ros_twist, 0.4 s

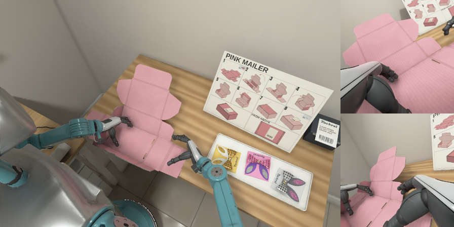R 431 -165 63, -29 86 -42, 95 32 0, 96, tips 15 -12 123, 21 106 124, 4 106 126. L 410 86 18, 5 -30 -95, -100 0 -5, 93, tips 17 9 124, 21 -99 125, 5 -99 125. Base. Camera 141 -369 873, 46 31 -83, 49 -87 -6

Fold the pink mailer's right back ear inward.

right_twist: {linear: {x: 0.108, y: 0.009, z: -0.075}, angular: {x: 0.21, y: 0.30, z: -0.14}}
right_gripper: {position: 0.096}
right_thumb: {thumb_x: 0.000, thumb_y: 0.000, thumb_z: 0.000}
right_index: {index_x: 0.000, index_y: 0.000, index_z: 0.000}
right_middle: {middle_x: 0.000, middle_y: 0.000, middle_z: 0.000}
left_twist: {linear: {x: 0.000, y: 0.000, z: 0.000}, angular: {x: 0.00, y: 0.00, z: 0.00}}
left_gripper: {position: 0.078}
left_thumb: {thumb_x: -0.003, thumb_y: -0.006, thumb_z: 0.003}
left_index: {index_x: 0.000, index_y: 0.000, index_z: 0.000}
left_middle: {middle_x: 0.000, middle_y: 0.000, middle_z: 0.000}
cmd_vel: {linear: {x: 0.000, y: 0.000}, angular: {z: 0.000}}
